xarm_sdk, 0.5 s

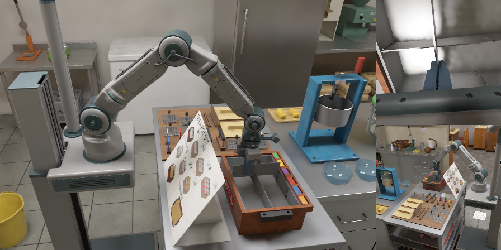R 589 -149 110, 0 0 -100, -2 -100 0, 2. Base. Camera 228 -1004 859, 13 84 -52, 99 -15 1
arm.set_servo_cartesian([588.6, -149.3, 110.3, 179.7, -0.1, -1.1])
arm.set_gripper_position(13)
base.move(0.0, 0.0, 0.0)

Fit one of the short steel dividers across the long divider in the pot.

arm.set_servo_cartesian([588.6, -149.3, 96.7, 179.7, -0.2, -1.1])
arm.set_gripper_position(0)
